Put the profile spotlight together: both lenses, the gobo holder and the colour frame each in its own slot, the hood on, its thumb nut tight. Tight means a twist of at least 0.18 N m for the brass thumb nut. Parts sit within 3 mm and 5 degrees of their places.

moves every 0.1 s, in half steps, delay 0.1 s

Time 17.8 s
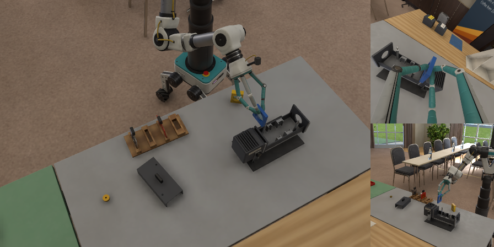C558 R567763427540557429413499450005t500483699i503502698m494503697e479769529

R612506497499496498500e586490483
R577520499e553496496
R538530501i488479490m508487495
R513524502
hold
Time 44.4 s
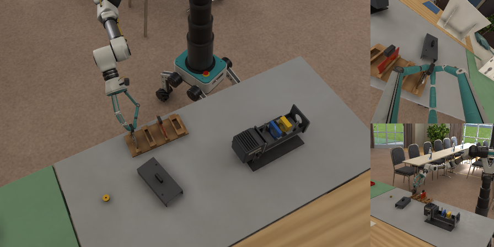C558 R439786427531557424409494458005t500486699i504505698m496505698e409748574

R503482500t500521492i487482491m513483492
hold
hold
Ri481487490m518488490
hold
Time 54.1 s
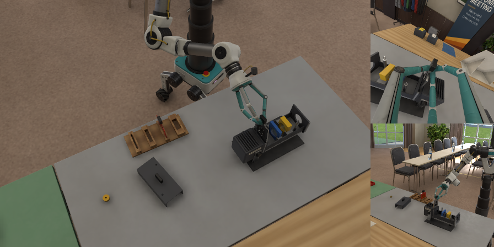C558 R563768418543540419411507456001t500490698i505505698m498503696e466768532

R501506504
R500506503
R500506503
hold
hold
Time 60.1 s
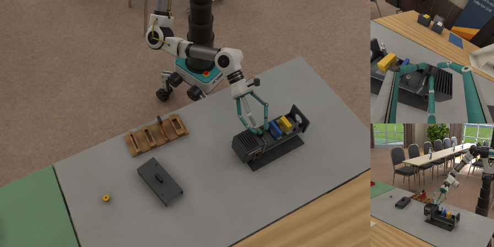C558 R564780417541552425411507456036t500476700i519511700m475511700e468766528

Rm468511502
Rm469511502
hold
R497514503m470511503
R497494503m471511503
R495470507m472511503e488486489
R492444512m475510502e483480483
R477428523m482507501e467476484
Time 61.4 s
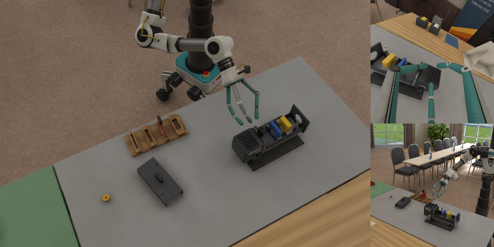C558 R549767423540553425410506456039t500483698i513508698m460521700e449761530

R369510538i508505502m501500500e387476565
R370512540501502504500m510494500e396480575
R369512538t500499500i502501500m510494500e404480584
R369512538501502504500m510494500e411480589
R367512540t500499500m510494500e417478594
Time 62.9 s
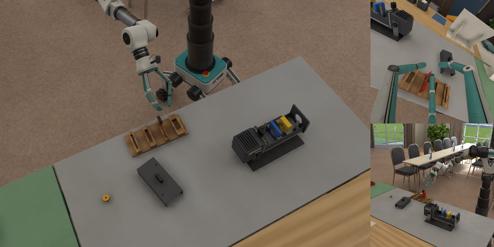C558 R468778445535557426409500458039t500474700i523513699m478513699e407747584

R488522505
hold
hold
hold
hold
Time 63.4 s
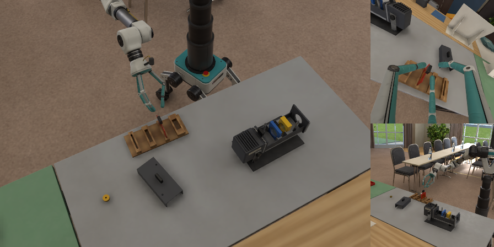C558 R464781446534557426409500459039t500474700i523513699m478513699e409750586

hold
hold
R504498502
R506498500
hold
R503498500
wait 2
R499516490502500496500
R500536479505498490500
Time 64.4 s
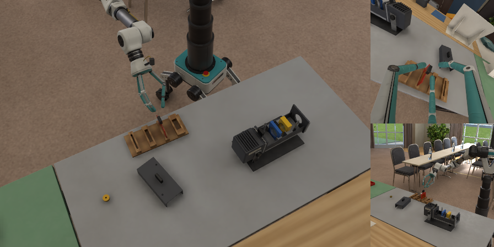C558 R465781446534557426409500459039t500474700i523513699m478513699e409750585

R503550473504498489500
R506550473t500503500i498499500m502499500
R510544478t500509500i493496500m507496500
R512536484t500502500i498499500m502499500
R509522489t500508497i490494497m510494497
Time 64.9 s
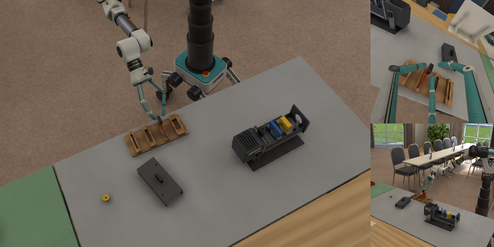C558 R466791440538557427410506458029t500480700i519511699m482511699e411753581

Rt500504500i497499500m502499500
Rt500504501i497498501m503498501
Rt500501502i499500502m501500502
Rt500505500i497498500m503498500
Rt500506500i495497500m504497500
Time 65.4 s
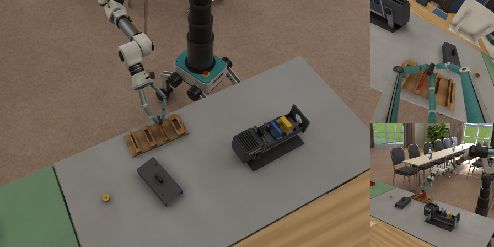C558 R466793439538557427410506458018t500485700i514508700m487508700e412754581

Rt500501500i495497500m504497500
Rt500507497i492494497m508494497
Rt500515493i485489492m516490492
Rt500522491i480486489m521487489
Ri484486492m516486492
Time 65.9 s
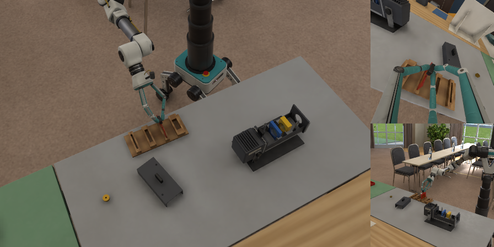C558 R466793439538557427410506458007t500487699i505507697m495507697e412754581

Rt500521492i487485493m512485493
R501498502t500519493i488484493
Rm511484494
R500498503
Rt500520493i489483493m510483494
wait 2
R501486502t500521492i490483493m508484493
R501472502
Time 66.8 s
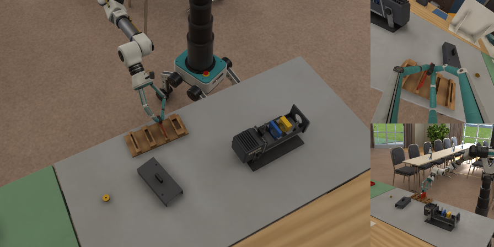C558 R466793439538557427410506458006t500486699i505505697m496505697e412753581

R501456502
R501450502i492483494m507483494e482476486
R503454500
R501464502
R503476503i493483494m506483495
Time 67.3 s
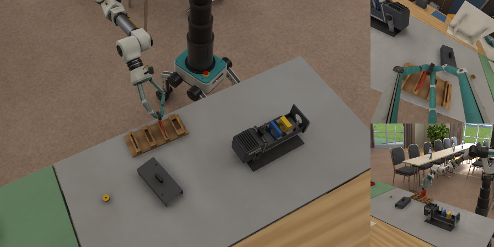C558 R466785439538557427409505458006t500486699i505505697m495505697e409750580

hold
Rt500523491i494483494m505483495
hold
hold
R511470501
R527444500
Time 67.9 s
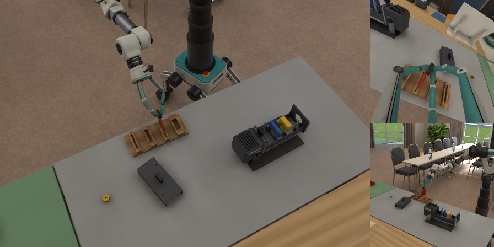C558 R466783440538557427409506458006t500485699i505504697m495504697e409749579

R564436503
R599446504497500500500
R624458505e538536446
R634464505496498501500e545538439
R638468506496498501500e550534432
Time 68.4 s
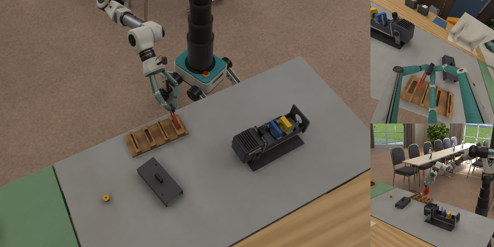C558 R485772440538556426410505458006t500485699i505504697m495504697e414755571

R638470506e554534428
R638470506497498500500e559532424
R638470506496498498500e563528421
R638470506496498498500e568524419
R638470506494498500500e572520418
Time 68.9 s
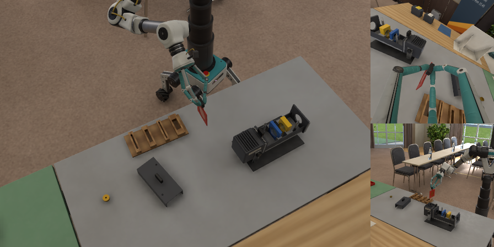C558 R514766441538554425410504457006t500485699i505504697m495504697e427762555

R638468506t500524491i495483495m504483495e578516416
R636470506496498501500e585514418
R636468506e593512421
R637470508497498500500e602512429
R637468508496498498500e611510435
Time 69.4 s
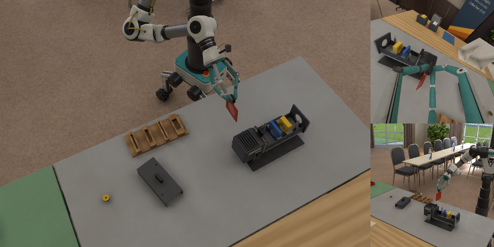C558 R543761441538553424410502456006t500485699i505504697m495504697e447765537

R637470508496498498500e616510444
R637468508494498500500e621508450
R637468508e625504457
R635468509496498501500e627498463
R635468509496498501500e627494471
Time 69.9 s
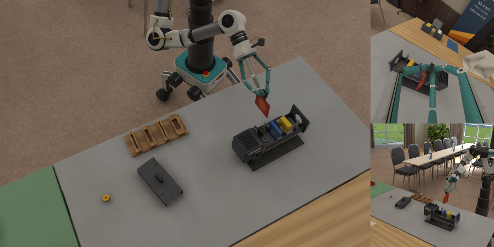C558 R572755442538550423410501456006t500485699i505504697m495504697e474767527

R635468509e626490477
R637470508496498498500e626484483
R637474508496498498500e620480488
R630486508494498500500t500525490m504484496e609480494
R600516508e575492506
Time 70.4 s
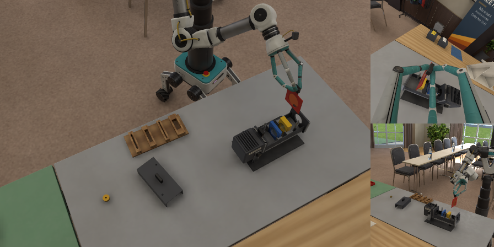C558 R601750443539549422411499455006t500485699i505504697m495504697e500764524

R566548506497498500500e536506517
R532562504e503514519
R511556504t500522492i483489491m517489491e490514516
R503534503e489510509
hold
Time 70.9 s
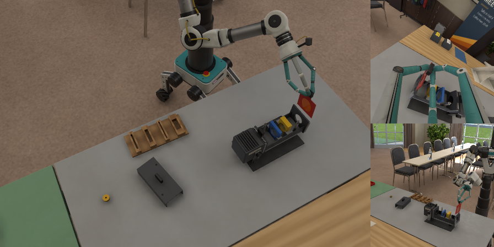C558 R609760443539548422411499454006t500486699i505506697m496506697e504766527

hold
Rt500520493i484486491m515486491
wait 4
R498494504
hold
hold
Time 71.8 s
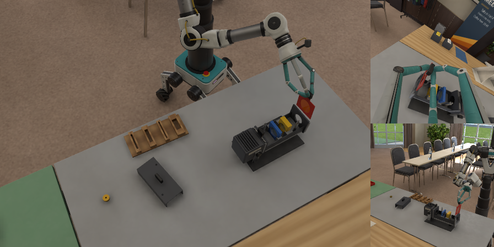C558 R609761443540548422411499454006t500486699i505506697m496506697e504766527

hold
R500498500502494499500
R500500500506490498500
R499504498506490498500
R500508500
R500512503m514486492
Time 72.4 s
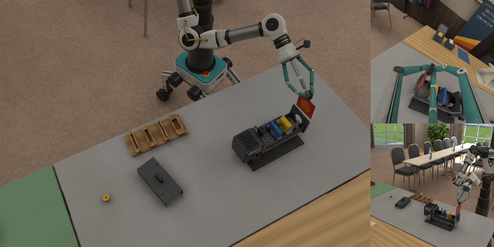C558 R609761443544549425413501450006t500486699i505506697m496506697e502766527

R500514503
R497512503
R493512501i484488492m515488492
R493512501
R495510504
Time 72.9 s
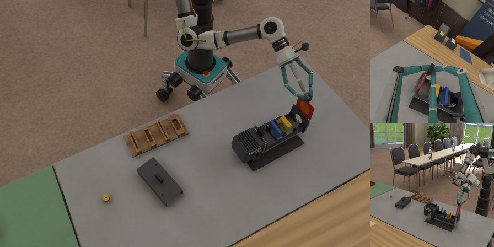C558 R609765443544550425414501450006t500486699i504506697m496506697e500767528

R495506510
R495504515
R495504512501500502500e490500498
R500508506504500502500
R506510495507500505500
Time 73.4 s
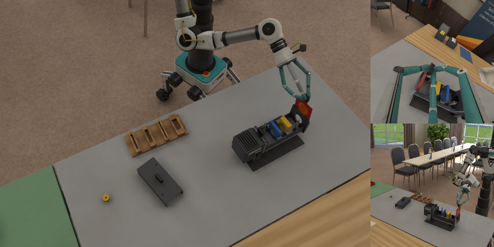C558 R608767444544550425414501450006t500487699i504506697m496506697e499768528

R509514489511500506500
R509514486512500508500
R508514488511500506500
R508510493508500503500
hold
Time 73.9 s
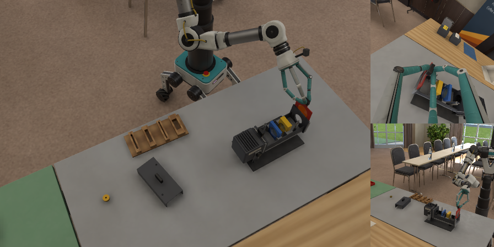C558 R609771442542557429414501450006t500487699i504506697m496506697e503765526

R501498502
hold
hold
R500518503
R500538503
R500552503e487512509
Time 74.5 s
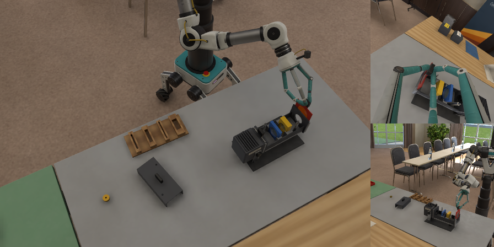C558 R610773441542558430413502450006t500487699i504506697m496506697e503766527

R500548503
R500536503
R498526504t500515495i488490494m512490494
Rt500505498i496497498m504497498
Rt500499500i501500500m499500500
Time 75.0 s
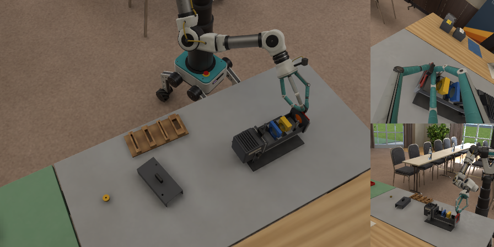C558 R610782441542558430413502450006t500486699i505506697m496506697e501768529

Rt500499500i501501500m499501500
Rt500499500i502501500m499501500
Rt500498500i502501500m498501500
Rt500495500i507503500m493503500
Rt500493500i510503501m489504501
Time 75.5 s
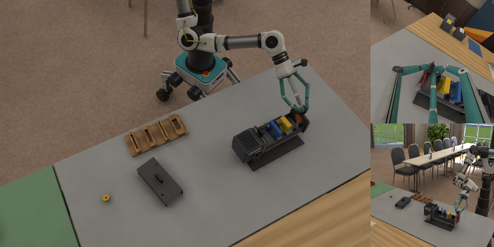C558 R610783441542558430413502450013t500483699i507508697m494508697e501768529

Rt500495500i510503502m490503502
Rt500498500m493501501
R500484503m497500501
R500462503i502500500m498500500
R500440503
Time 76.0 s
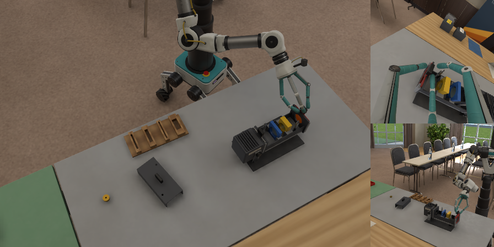C558 R610782441542558430413502450031t500477699i518511699m482511699e502768528

R501426502e511478477
R500430503e511478477
R500442503e508480479
R501462504
hold
